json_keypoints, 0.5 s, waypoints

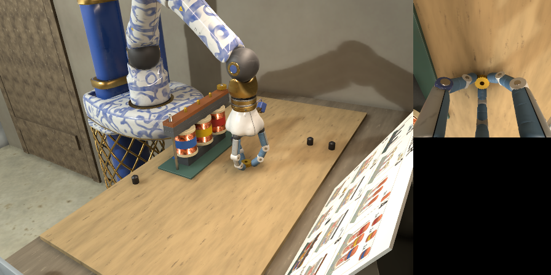R 547 -72 26, 0 0 -100, 94 -34 0, 22, tips 0 -19 146, 17 10 146, -16 10 146. Base. Camera 1045 -655 498, -66 60 -46, 70 71 -9
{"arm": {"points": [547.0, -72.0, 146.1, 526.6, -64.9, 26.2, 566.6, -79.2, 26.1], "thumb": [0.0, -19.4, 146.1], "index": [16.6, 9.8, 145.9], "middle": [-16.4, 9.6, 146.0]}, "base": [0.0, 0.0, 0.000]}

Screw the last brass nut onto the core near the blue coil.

{"arm": {"points": [545.8, -73.7, 176.3, 532.9, -70.8, 56.4, 557.8, -76.8, 56.3], "thumb": [0.0, -1.4, 137.1], "index": [-5.3, -3.4, 132.4], "middle": [6.6, -3.4, 132.0]}, "base": [-0.1, 0.4, 0.000]}
